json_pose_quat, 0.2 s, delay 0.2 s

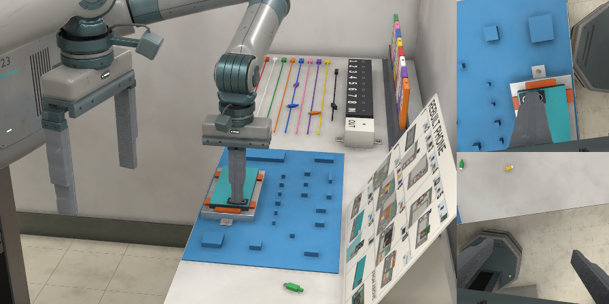R 524 -324 313, 0 0 -100, 0 -100 0, 128. L 504 148 44, 0 0 -100, -96 -28 0, 0. Base. Camera 1047 -1011 768, -39 81 -44, 90 43 -1
{"right": {"position": [0.524, -0.324, 0.313], "rotation": [0.000, 1.000, 0.000, -0.001], "gripper": 0.128}, "left": {"position": [0.504, 0.148, 0.044], "rotation": [0.000, -0.799, 0.601, -0.001], "gripper": 0.000}, "base": [0.000, 0.000, 0.000]}

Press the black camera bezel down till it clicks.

{"right": {"position": [0.523, -0.324, 0.314]}, "left": {"position": [0.491, 0.144, 0.085], "rotation": [0.000, -0.799, 0.601, 0.000], "gripper": 0.034}}
